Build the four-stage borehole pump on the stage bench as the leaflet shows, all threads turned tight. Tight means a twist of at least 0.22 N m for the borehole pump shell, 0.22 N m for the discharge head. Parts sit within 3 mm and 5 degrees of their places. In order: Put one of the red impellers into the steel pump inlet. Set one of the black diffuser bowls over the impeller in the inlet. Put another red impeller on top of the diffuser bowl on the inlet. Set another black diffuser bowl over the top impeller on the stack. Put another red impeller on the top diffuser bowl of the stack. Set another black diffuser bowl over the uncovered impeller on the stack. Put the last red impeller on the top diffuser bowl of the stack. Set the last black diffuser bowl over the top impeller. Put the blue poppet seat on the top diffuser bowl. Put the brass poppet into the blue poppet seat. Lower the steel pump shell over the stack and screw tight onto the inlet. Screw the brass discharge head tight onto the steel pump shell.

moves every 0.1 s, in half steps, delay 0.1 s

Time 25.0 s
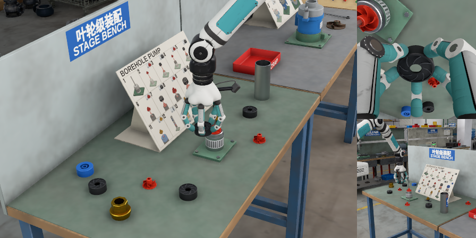C529 R511701593499600500428499430048t500468646i529490646m519525646r481527646l468489646e585571580

R527434561499514498500
R532446570502514499500
R532464570502512499500
R527480561500508500500
R521492545
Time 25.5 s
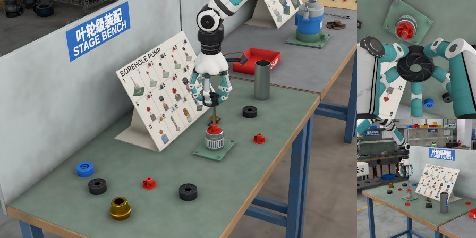C529 R518687611499600500420500440048t500468646i529490646m519525646r481527646l468489646e594560587

R514496530
R510496515
R504498505
hold
hold
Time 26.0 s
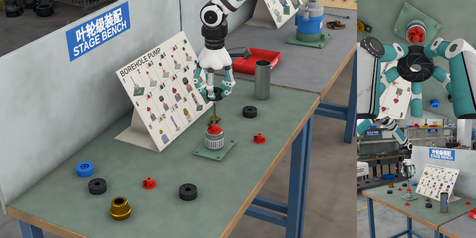C529 R520686616499600500420500440048t500468646i529490646m519525646r481527646l468489646e596559590

R500512500500502500500
R500530500500504500500
R500548500
R501556502l516504494
R503562500
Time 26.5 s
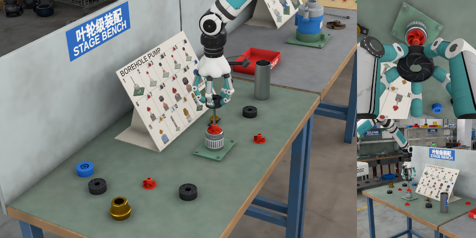C529 R520694616500600500419500442048t500468646i529490646m519525646r481527646l468489646e593563591

R503560500
R503560500
R503556500
R503544500
R501532502
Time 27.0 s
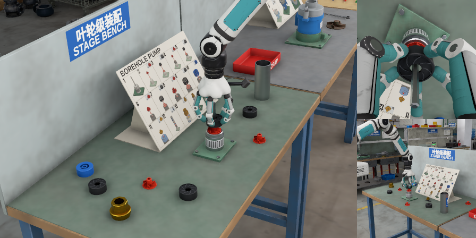C529 R520711616500600500419500442048t500468646i529490646m519525646r481527646l468489646e587574593

R503526500
R503520500
R501510502
hold
hold
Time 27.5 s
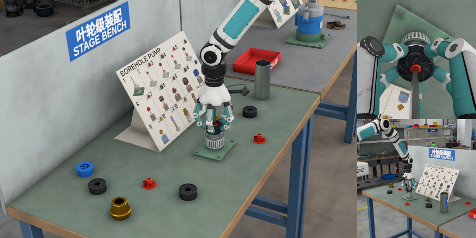C529 R520717616499600500419500442048t500468646i529490646m519525646r481526646l468489646e585578594

hold
Rt500505498i493503497m495494497r505493497l508502497
R503498500t500501500i499500500m499500500r500499500l501500500
Rt500499500i501500500m500501500r500501500l499500500
Rm500501500r500501500
Rt500499500i501500500m501501500r500501500l499500500
R503496500t500499500r499501500
R503482500t500495500i505498500m503504500r497504500l496498500
R503462500t500494500i507498500m504505500r496504500l494498500
R501436502m503505500l495499500
R504418502l498500500
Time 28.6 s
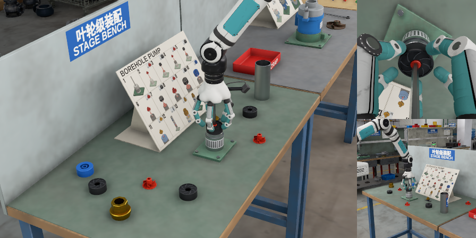C529 R520713616499600500419500442059t500462646i535488647m522529647r478531647l464488646e586575593

R506406501500498500500
R513406503500494500500
R539426512500490500500
R569456521499486498500
R586492525499484498500
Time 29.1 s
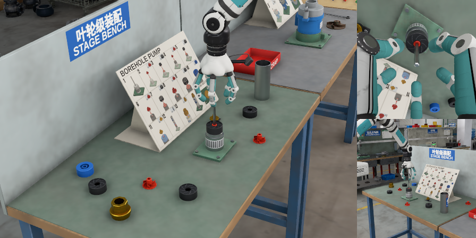C529 R523690617499600501421500438064t500460646i538487647m524532647r476533647l461487646e596559591

R590520527500484500500
R584544527500484500500
R575560521500484500500
R564574517502484499500
R557578515502484499500
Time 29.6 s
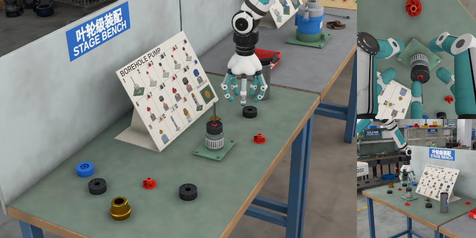C529 R546697623499600500432499427065t500460646i538487647m524532647r476533647l461487646e603554596

R547572513500486500500
R539560512500490500500
R528542508
R519528505
R511514501
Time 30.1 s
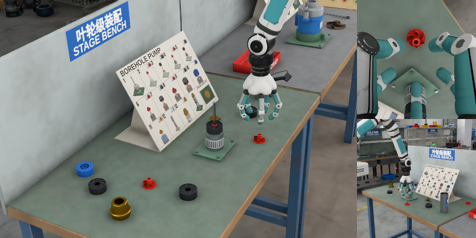C529 R557715627499600500440500420065t500460646i538487647m524532647r476533647l461487646e599562604

R506502501
hold
hold
R500510500t500501500i498501500m499499500r501499500l501500500
R500524500t500504500i495502500m497496500r503496500l504501500
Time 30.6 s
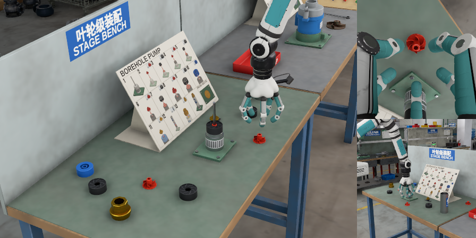C529 R558717627499600500440500420064t500460646i538487647m524532647r476533647l461487646e599563604

R503538500
R501544502t500504500i495502500m497496500r503496500l504502500
R503546500t500504500i495502500m497496500r503496500l504502500
R500542500t500504500i495502500m497496500r503496500l504502500
R500532500t500504500i495501500m497496500r503496500l504501500
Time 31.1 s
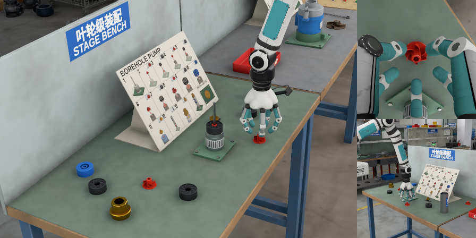C529 R558729627500600500440500420052t500466646i531490647m520527647r480527647l467489646e594572607

R503522500t500504500i495501500m497496500r503496500l504501500
R503510500t500504500i495501500m497496500r503496500l504501500
Rt500504500i495502500m497496500r503496500l504501500
Rt500504500i495502500m497496500r503496500l504501500
Rt500504500i495502500m497496500r503496500l504501500
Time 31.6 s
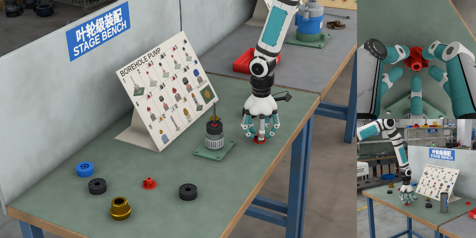C529 R558733627499600500440500420038t500472646i524492647m516521647r484522647l472491646e593576608

Rt500504500i495502500m497496500r503496500l504501500
Rt500504500i495502500m497496500r503496500l504501500
Rt500504500i495502500m497496500r503496500l504502500
Rt500504500i495502500m497495500r503495500l505502500
Rt500504500i494502499m497495499r503495499l505502500
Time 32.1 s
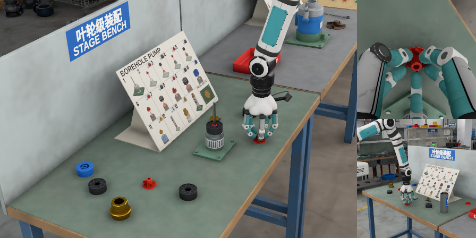C529 R558733627499600500440500420025t500478646i518494647m512516647r488516647l478493647e593576608

Rt500504500i494502499m496495499r504495499l505501500
Rt500504500i495502500m496496500r504496500l505501500
Rt500504500i497501500m497496500r502498500l505501500
Rt500504500i500500499m497496500r500501500l505502500
Rt500505500i501500499l501500500
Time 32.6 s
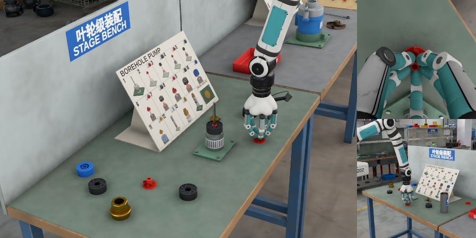C529 R558733627499600500440500420013t500484647i513496648m507510647r491512647l484494647e593576608

Rt500503498i492502496m496495496r505494496l506502496
Rt500506496i486504493m493490492r508488493l511504493
Rt500510493i483505490m490486488r511485490l516505489
Rt500510494i485505491m491487490r510487491l516505491
Rr509488492l515505491
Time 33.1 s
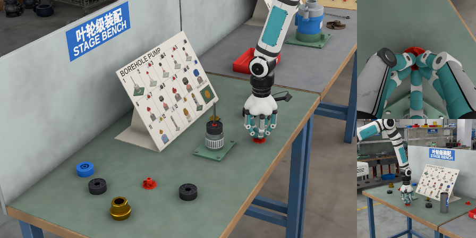C529 R558733627499600500440500420010t500485646i511496646m506509646r492510646l485495646e593576608

Rm492488491
R503496500i485505491
R503482500
R500462500500502500500
R493438498500510500500
R486420493500518500500
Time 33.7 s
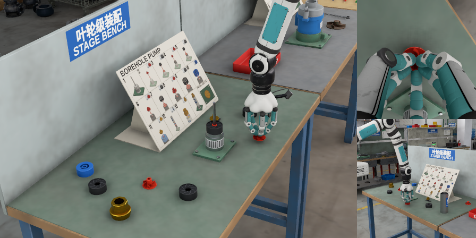C529 R558729628499600500440500420010t500485646i511496646m506509646r493510646l485495646e594573607

R474410490500522500500
R465408490500524500500
R461408488500524500500
R457410486497524500500
R450416484497524500500
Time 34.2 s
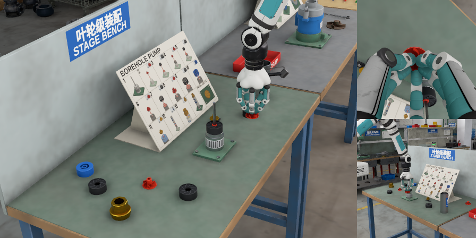C529 R550706625499600501425500434010t500485646i511496646m506509646r493510646l485495646e601558599

R441424482500524500500
R429438480500524500500
R421452477500524500500
R424470477500520500500
R434484479498514501500m492488492r508487492
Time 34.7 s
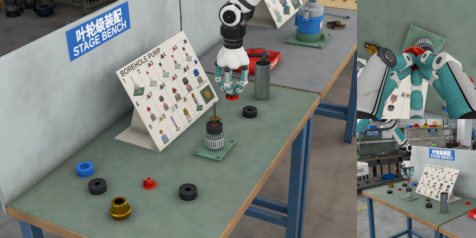C529 R532687619500600501411500454010t500485646i511496646m506509646r493510646l485495646e601554592

R452492485498508501500
R470496491
R486498496
hold
hold
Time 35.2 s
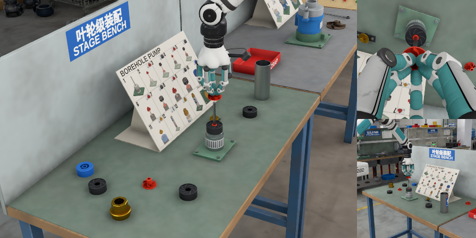C529 R520685616500600500408500460010t500485646i511496646m506509646r492510647l485495646e596559590

hold
R501508502
R501520502
R501524502
R503524500
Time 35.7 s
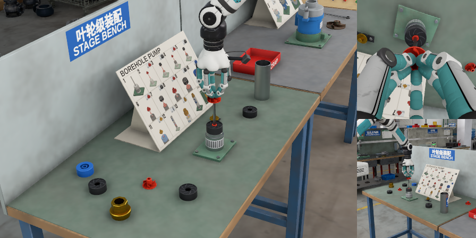C529 R519688616499600500408500460010t500485646i511496646m506509646r492510647l485495646e595560590

R503528500
R503536500i484504491r508487491l515504492
R501548502
R501554502
R501554502
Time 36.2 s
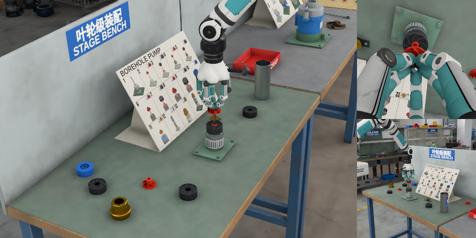C529 R519699616500600500408500460009t500485646i511496647m506508646r492510647l485494647e591566592

R503548500
R503536500
R501522502i484505490m493489492l515505491
R501510502
hold
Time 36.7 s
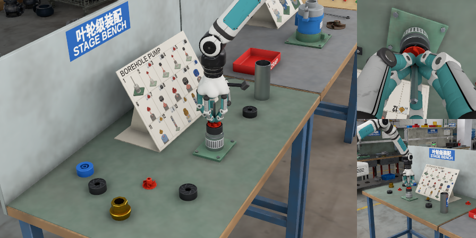C529 R519709616500600500408500460009t500485646i511496647m506508646r492510646l485494647e587573593

hold
Rt500505497i492502495m497494496r504494496l508502496
R503498500t500499500i499500500m500499500r500499500l501500500
Ri501500500m500501500r500501500l499500500
Rm500501500r500501500
Rt500500499i501500499m500501499r500501499l499500499
R504496502t500499499m501501499r499501499
R504482502t500495500i505498500m503504500r497504500l495499500
R501464502t500491501i512496500m507510500r494509500l492498500
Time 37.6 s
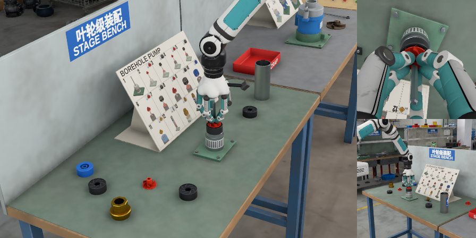C529 R519709616499600500408500460014t500483646i513495647m507510646r491512646l483494647e587573593

R501440502t500489501i513496500m509512500r493510500l490497500
R503422500t500488500i513496500m509512500r493511500l489497500
R503408500t500489500i512496500m508511501r493510500l489497500
R503404500t500489500i512496500m508510501r493510500l488497500
R503402500t500491500i510497500m507509500r494509500l490497500
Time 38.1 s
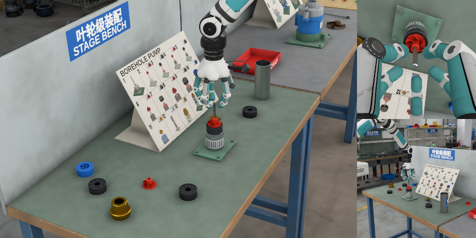C529 R519692616499600500408499460045t500467646i528491646m517524646r483524646l470490646e593562591

R503404500t500495500l494498500
R503414500m502503500
R503430500
R503448500
R503466500
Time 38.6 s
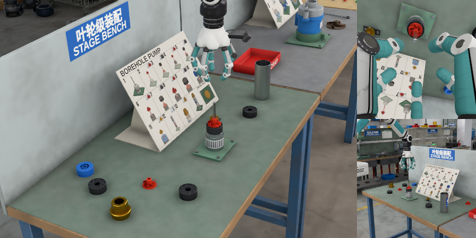C529 R520668616499600500408499460065t500459647i538487646m524533647r477533646l461487646e602551588

R503482500
hold
hold
hold
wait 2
B503500500
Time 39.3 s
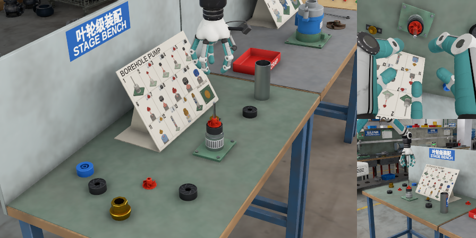C529 R520664615499600500408500460065t500459647i538487646m524533647r477533646l461487646e603549587

B509500500
R500500503 B517499500
B524499500
B530499500
B534499499
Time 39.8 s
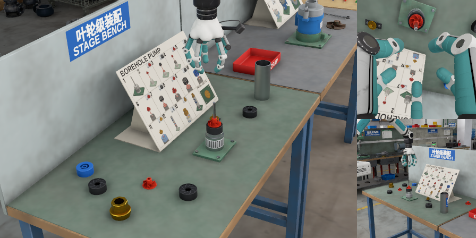C529 R514664618499600500408499460065t500459647i538487646m524533647r477533646l461487646e597550590

B539499499
B542499500
B545499500
B546498499
B547498499
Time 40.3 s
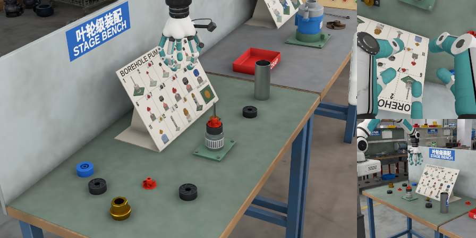C529 R493664625499600500408500460065t500459647i538487646m524533647r477533646l461487646e576550597

B547499500
B546499500
B543499499
B539499499
B535499500
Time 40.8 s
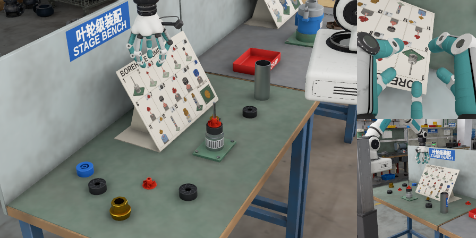C529 R469664634499600500408500460065t500459647i538487646m524533647r477533646l461487646e553549605

B530499500
B525499500
B518499500
B512499500
hold
